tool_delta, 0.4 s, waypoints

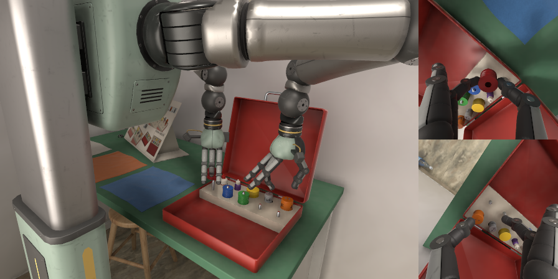R 219 346 661, 0 100 0, -99 0 -11, 49, tips 0 -34 145, 23 101 131, 0 33 147, -23 101 131. L 18 372 804, 1 100 -2, 4 2 100, 27, tips 0 24 145, 23 -84 143, 0 -21 146, -23 -84 143. Base. Camera 481, 1 31 95, 100 -2 0

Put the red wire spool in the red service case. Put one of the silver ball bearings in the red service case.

R500500501500500500501t500500500i500502498m500500500r500502498 L499499504500500500486t500493498i500496497m500512497r500496497 B500500500
